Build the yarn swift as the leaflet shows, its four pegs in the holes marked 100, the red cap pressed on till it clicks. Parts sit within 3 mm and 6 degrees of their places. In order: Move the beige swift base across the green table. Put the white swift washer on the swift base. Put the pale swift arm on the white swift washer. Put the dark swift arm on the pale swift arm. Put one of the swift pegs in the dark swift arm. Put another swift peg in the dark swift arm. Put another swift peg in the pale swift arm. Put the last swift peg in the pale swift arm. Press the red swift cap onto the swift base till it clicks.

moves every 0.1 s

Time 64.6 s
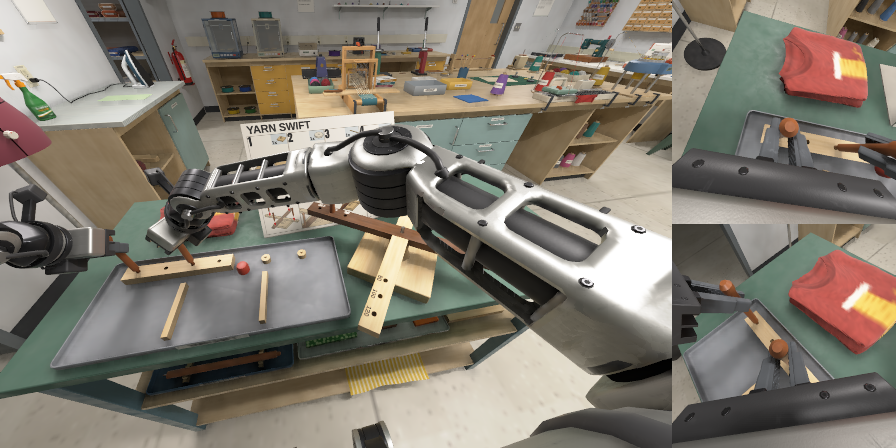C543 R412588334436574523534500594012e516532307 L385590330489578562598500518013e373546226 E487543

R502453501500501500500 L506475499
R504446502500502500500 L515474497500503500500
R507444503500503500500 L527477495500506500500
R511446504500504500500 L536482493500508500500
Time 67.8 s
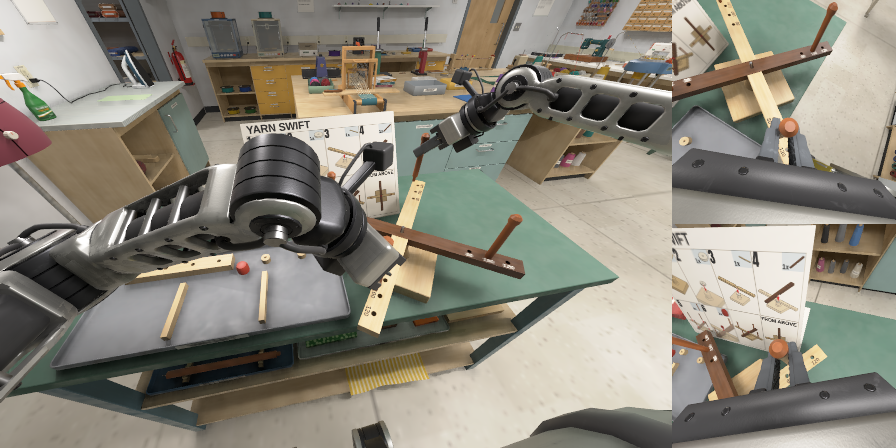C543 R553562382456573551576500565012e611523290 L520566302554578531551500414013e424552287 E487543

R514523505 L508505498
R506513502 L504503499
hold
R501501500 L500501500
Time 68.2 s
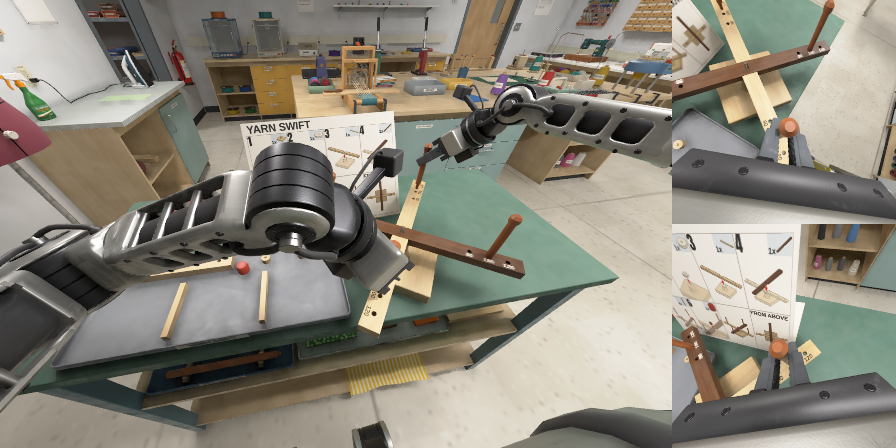C543 R556567383457574552577500564012e612525290 L522567302554578531550500413013e426553288 E487543

hold
hold
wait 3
R499502500500500501500 L500502500
R499504500 L499504500
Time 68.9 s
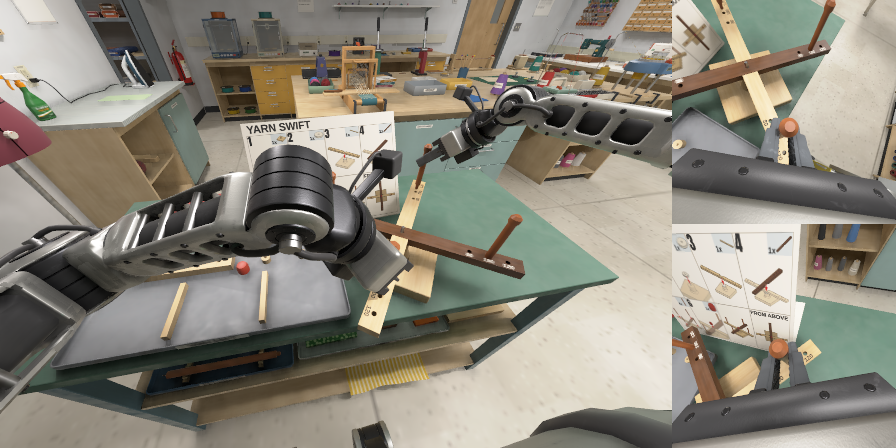C543 R556567383456573552577500564012e612526290 L522568302554578531550500413013e426553288 E487543

R500507499 L499507500
R500509499 L500509500501500499500
R500510500 L501509500
R500509500 L500509500
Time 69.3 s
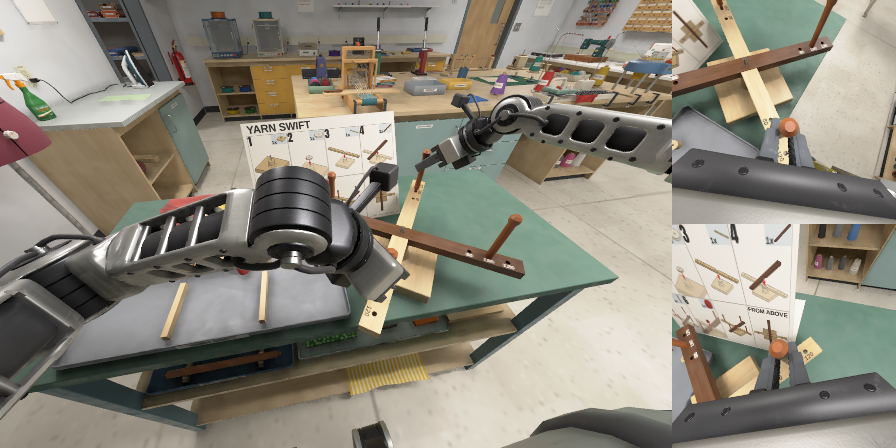C543 R556571382456573552577500564012e612527290 L522571302555578532550500413013e425556287 E487543

R500508500 L500508500
R500506500 L500506500
hold
R500501500
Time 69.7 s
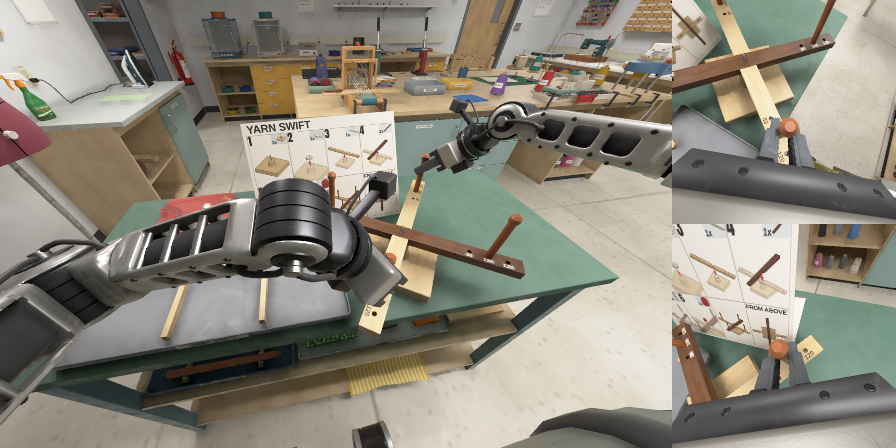C543 R556573382456573552577500564012e612527290 L522574302555578532550500413013e424557286 E487543

hold
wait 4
R500500500500500500523 L500500500500500500523
hold
hold
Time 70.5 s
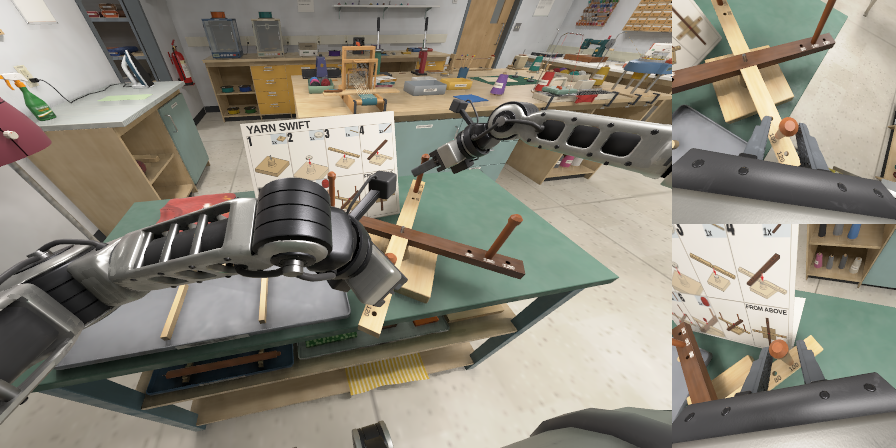C543 R556573382456573552577500564035e612527290 L522574302555578532550500413036e424557286 E487543

hold
R500495500 L496496498
R500486500 L490488495
R500475500 L479487495
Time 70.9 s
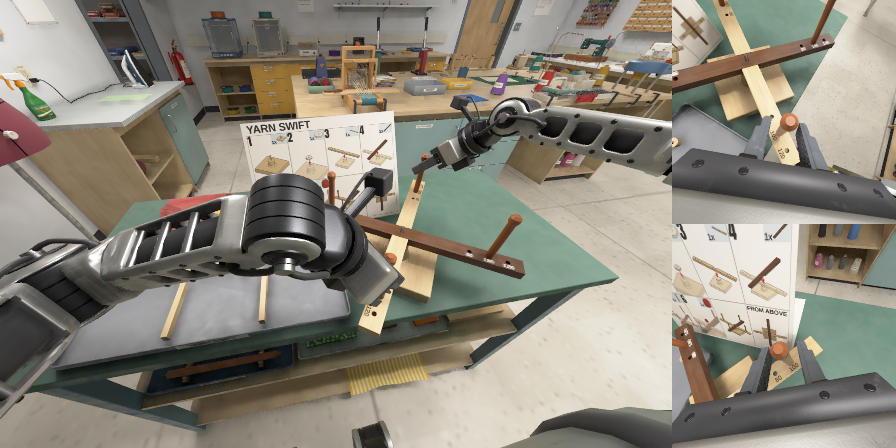C543 R555571382456573552577500564035e612527289 L520571301555578532550500413036e423556286 E487543

R500466500 L467494498500501500500
R499459500e499486499 L457504502500502500500
R499457500 L453513505500503500500
R500457500 L452518509500503500500
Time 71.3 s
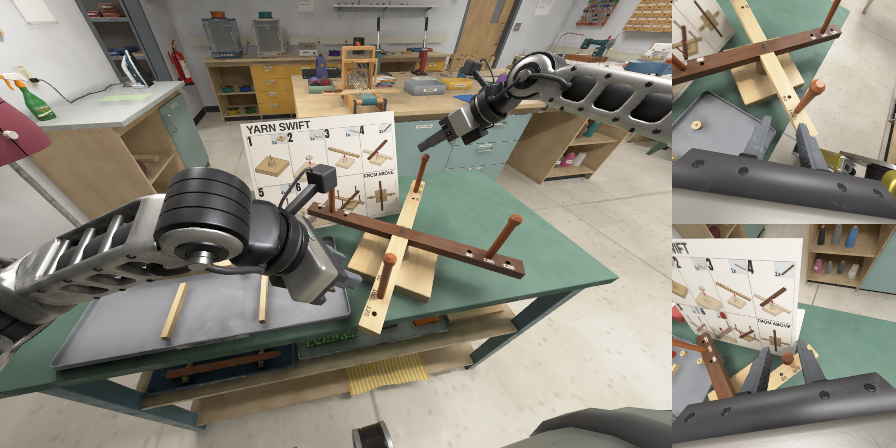C543 R556554382456573552577500564035e612522290 L503572301556577531548500412036e406557277 E487543

R500459499500499500500 L453520512500503500500
R500464499 L454520516500503500500
R500473500 L455519520500504499500
R500482502 L455518523500504499500
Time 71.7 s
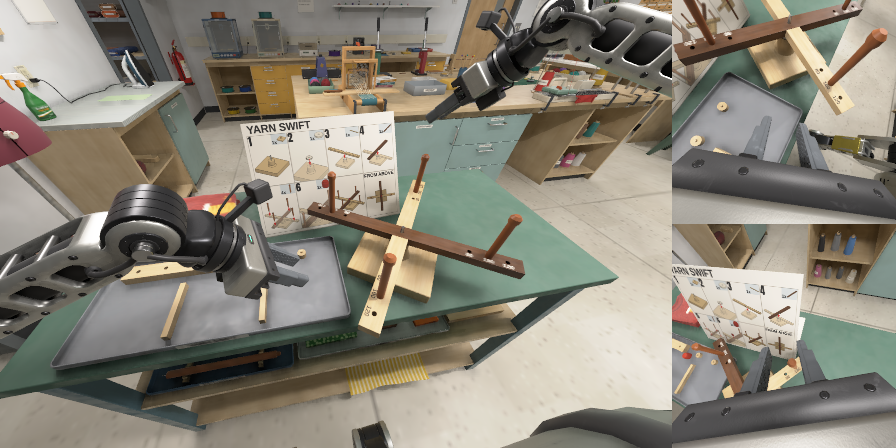C543 R556540382456573552576500565035e610517291 L485579307557577528544500410036e390558260 E487543

R500490502 L456517525500503500500
R500495501 L458516526500503500500
L459516528500503500500
L459516529501503500500
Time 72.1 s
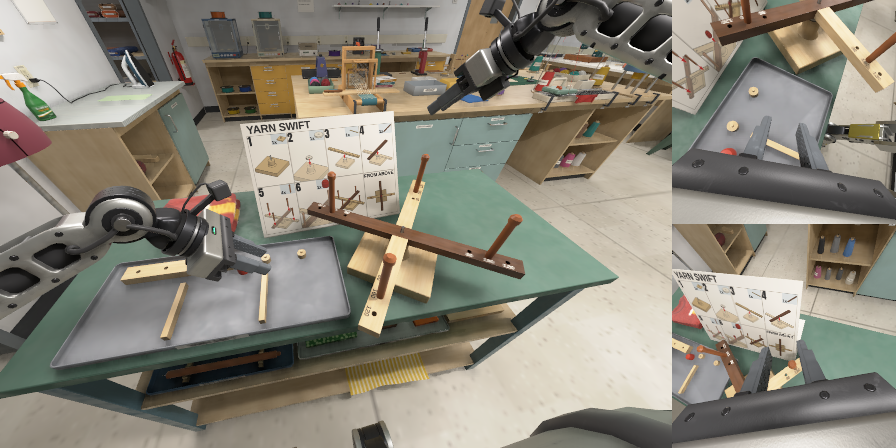C543 R556536383456573552576500565035e609516291 L464588319559576525539499408036e384557253 E487543

L459518528501503500500
L463519525500503500500
L471519520500502500500
L480516514
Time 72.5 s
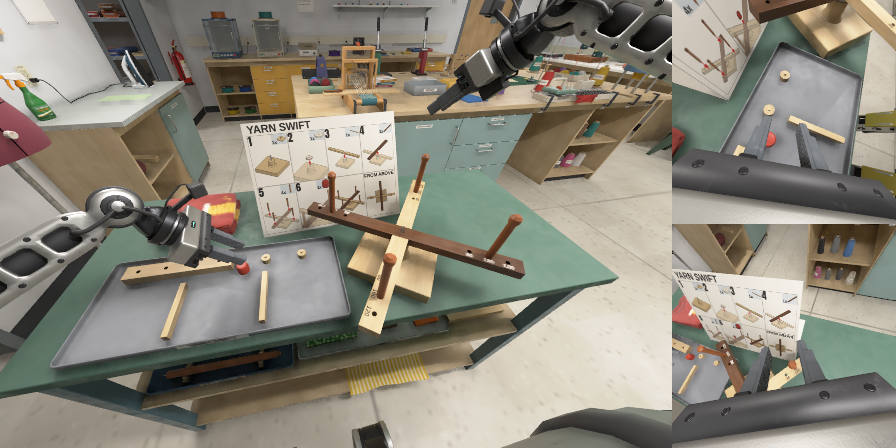C543 R556536383456573552576500565035e609516291 L448596330561576522535499406036e385559252 E487543

L489511507
L495506503
hold
L500501500
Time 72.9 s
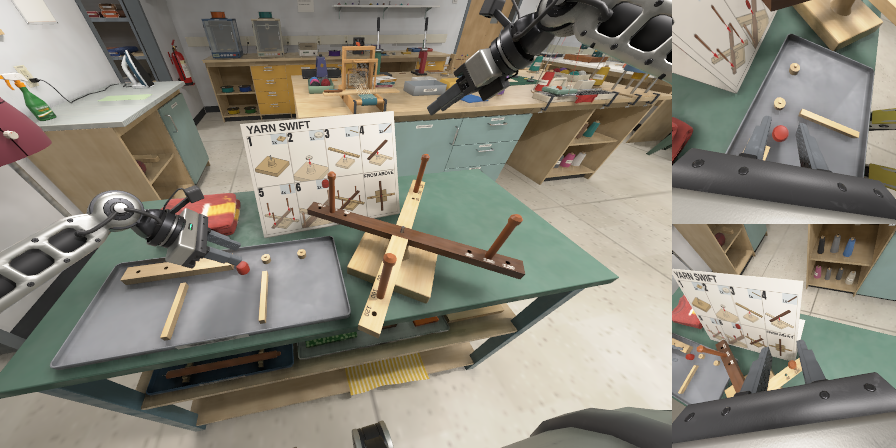C543 R556536383456573552576500565035e609516291 L445599332561576523535500406036e385560253 E487543

L500500500500501500500
L500500500
hold
hold
hold
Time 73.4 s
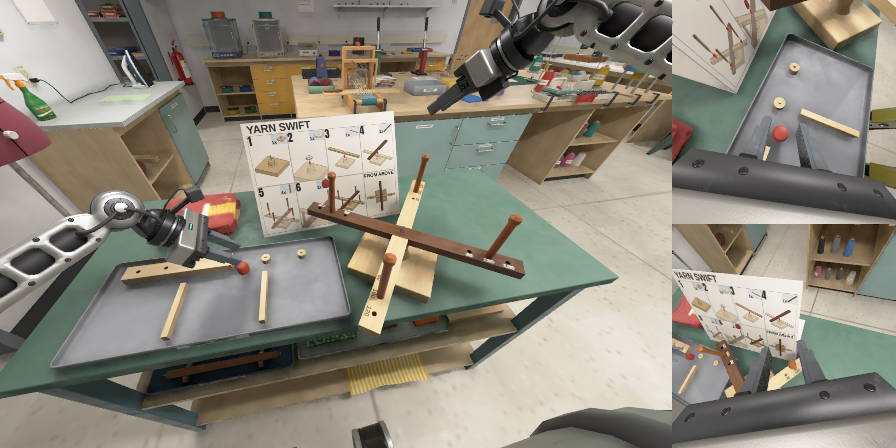C543 R556536383456573552576500565035e609516291 L445599332561576522534500406036e385560253 E487543

L500511499500500500510
L500522498
L500525499
L500521500
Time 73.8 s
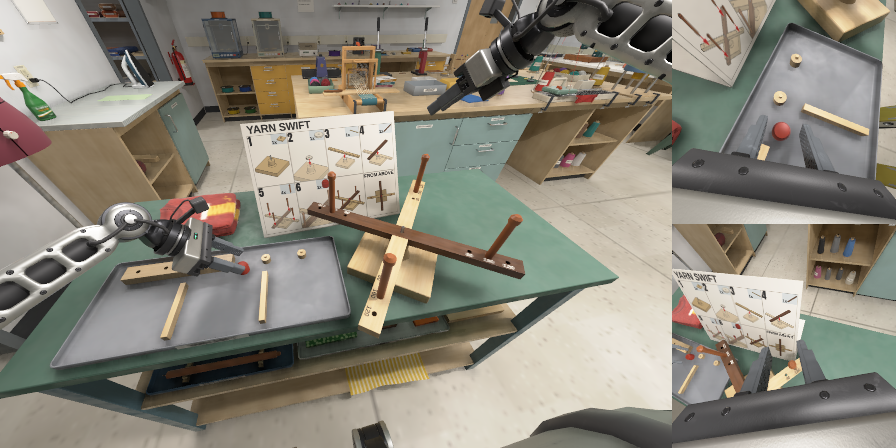C543 R556536383456573552576500565035e609516291 L445606332561576522534500406046e386562252 E487543

L500515500
L500509499
L500504500
hold
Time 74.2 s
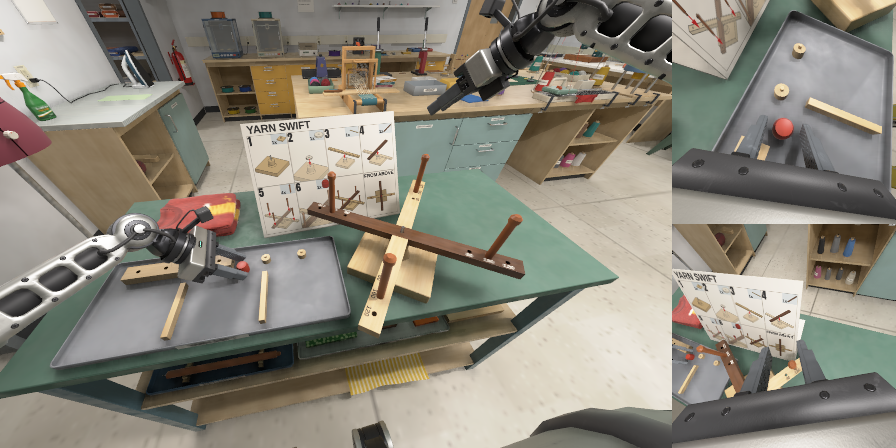C543 R556536383456573552576500565035e609516291 L445610332561576522534500406046e387564252 E487543

hold
hold
L500500500
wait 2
L500500500500500500460
L500500500500500500460
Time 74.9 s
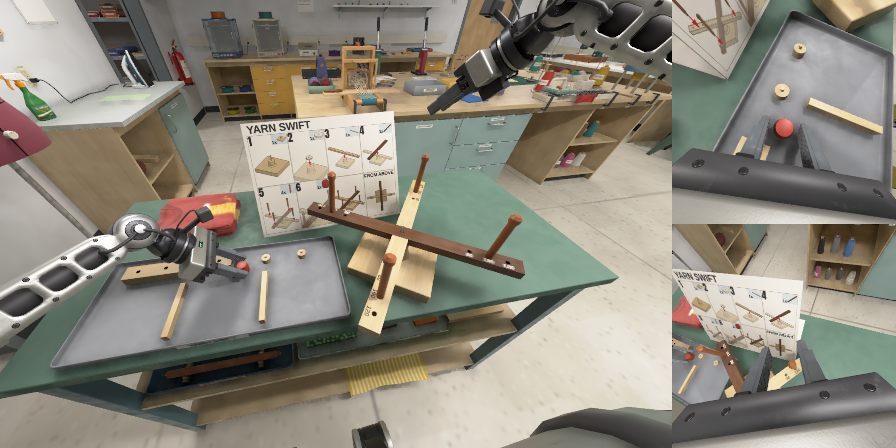C543 R556536383456573552576500565035e609516291 L445611332561576522534500406027e387564252 E487543

L500500500500500500473
hold
L500494500
L502483500
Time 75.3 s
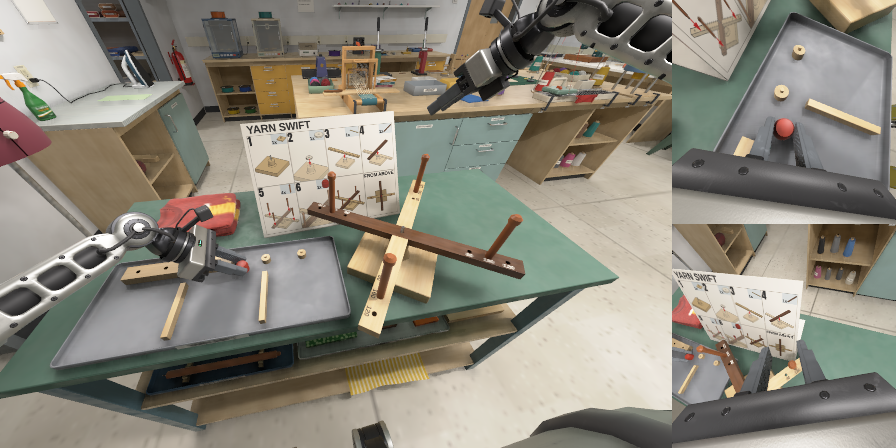C543 R556536383456573552576500565035e609516291 L445609332561576522534500406027e387564252 E487543

L512475501500499500500
L527473502500498500500
R500500500 L539474504500498500500e506491518
L546478504500498500500e511494522
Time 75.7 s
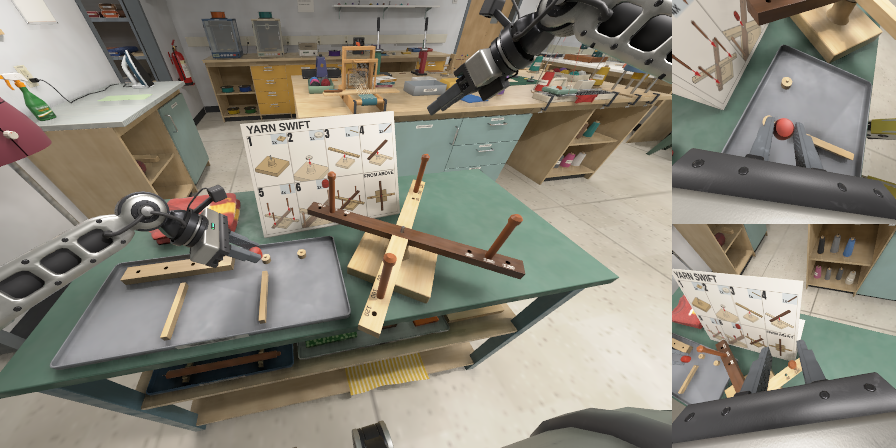C543 R555536383456573552576500565035e609516291 L458597333560576524537500407027e388560256 E487543

L549482504500497500500
L551484504500497500500
L551485505501497500500
L550486505501497500500
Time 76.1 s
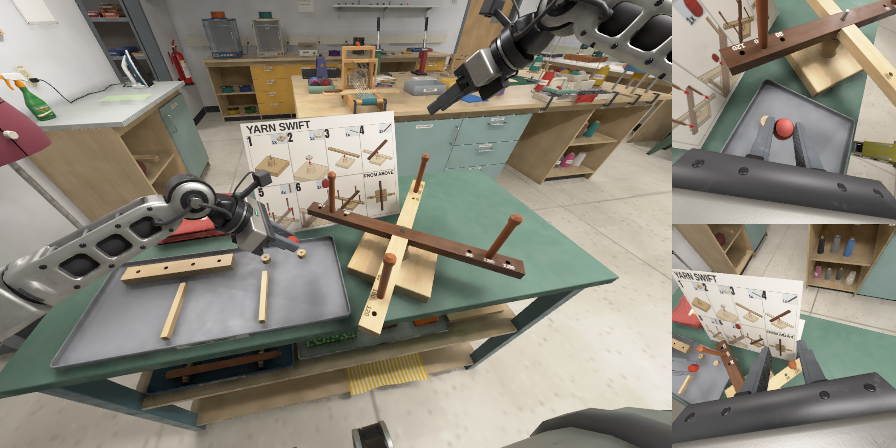C543 R555536383456573552576500565035e609516291 L477591335559576526540500409027e396560268 E487543

L550486505500497499500
L550486505500497500500
L550485506500497500500
L550485505500497500500
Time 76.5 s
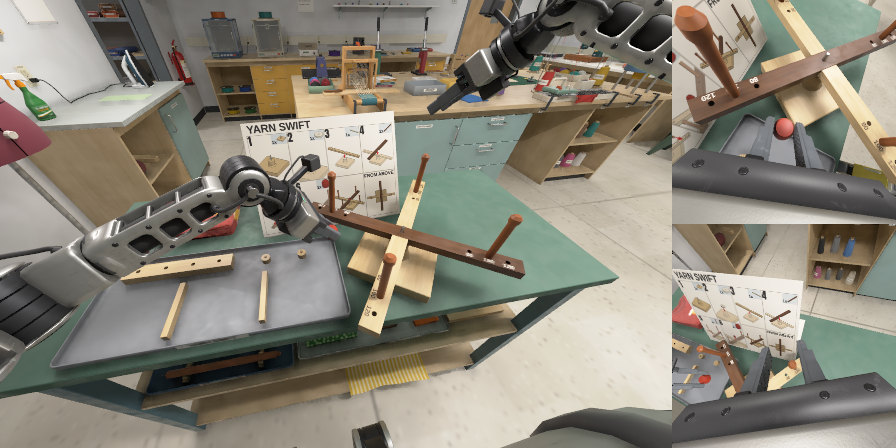C543 R555536383456573552576500565035e609516291 L502584337558576529545500411027e410558279 E487543

L550486505500497500500
L550485506501497500500
L550487506501497500500
L550489506
